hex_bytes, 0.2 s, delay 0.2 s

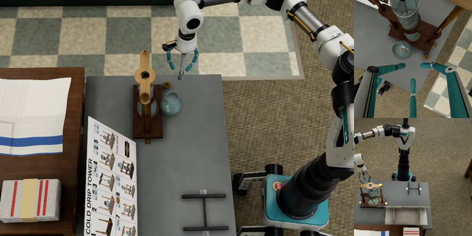R 53 1417 897, -8 99 -12, 6 13 99, 48, tips 0 -30 200, 26 15 200, -26 15 200. Camera 1614, 3 90 44, 100 -3 0

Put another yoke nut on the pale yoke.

8A98BD9E2803808828B9F800800800800800800800800800
